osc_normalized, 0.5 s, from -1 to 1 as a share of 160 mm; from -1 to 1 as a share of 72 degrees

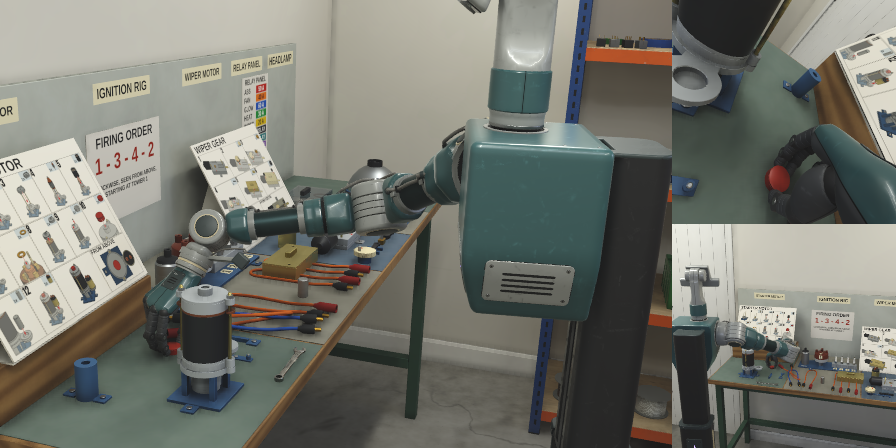R 607 -289 15, 4 -2 -100, 50 86 0, 23, tips 15 28 124, 24 67 125, 6 65 125, -10 40 62, -21 40 56. Base. Camera 158 1017 656, 11 -95 -28, -99 -13 4

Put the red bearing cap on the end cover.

[0.000, 0.003, 0.107, 0.000, 0.000, 0.000, 0.83, 0.000, 0.000, 0.000, 0.000, 0.000, 0.000, 0.000, 0.000, 0.000, 0.000, 0.003, -0.019, -0.004, 0.006, -0.022, 0.000, 0.000, 0.000]
